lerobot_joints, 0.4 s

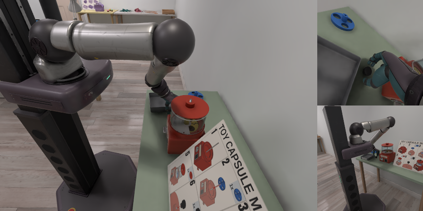R joints 4 85 47 114 34 -65 -54, 413 255 754, 1 0 -100, 98 20 1, 47, tips 15 16 124, 24 78 125, 6 78 125, -10 41 65, -21 39 58. Torso joints 744. Base. Camera 454 -388 1293, -15 77 -61, 98 22 3
{"j1.pos": 3.9, "j2.pos": 84.7, "j3.pos": 46.9, "j4.pos": 114.2, "j5.pos": 34.0, "j6.pos": -64.9, "j7.pos": -54.5, "grip.pos": 49, "thumb_x.pos": 15.1, "thumb_y.pos": 15.7, "thumb_z.pos": 124.5, "index_x.pos": 23.9, "index_y.pos": 77.7, "index_z.pos": 125.4, "middle_x.pos": 6.3, "middle_y.pos": 77.9, "middle_z.pos": 125.2, "ring_x.pos": -9.7, "ring_y.pos": 40.9, "ring_z.pos": 64.5, "little_x.pos": -21.5, "little_y.pos": 39.5, "little_z.pos": 58.5, "t1.pos": 744.1, "forward.pos": 0.0, "left.pos": 0.0, "turn_left.pos": 0.0}

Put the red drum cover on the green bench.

{"j1.pos": 7.3, "j2.pos": 73.3, "j3.pos": 55.8, "j4.pos": 120.9, "j5.pos": 47.7, "j6.pos": -67.3, "j7.pos": -57.5, "grip.pos": 49, "thumb_x.pos": 15.1, "thumb_y.pos": 15.2, "thumb_z.pos": 124.5, "index_x.pos": 23.9, "index_y.pos": 78.7, "index_z.pos": 125.4, "middle_x.pos": 6.2, "middle_y.pos": 78.5, "middle_z.pos": 125.2, "ring_x.pos": -9.8, "ring_y.pos": 40.6, "ring_z.pos": 65.7, "little_x.pos": -21.4, "little_y.pos": 39.4, "little_z.pos": 59.7, "t1.pos": 743.6, "forward.pos": 0.0, "left.pos": 0.0, "turn_left.pos": 0.0}
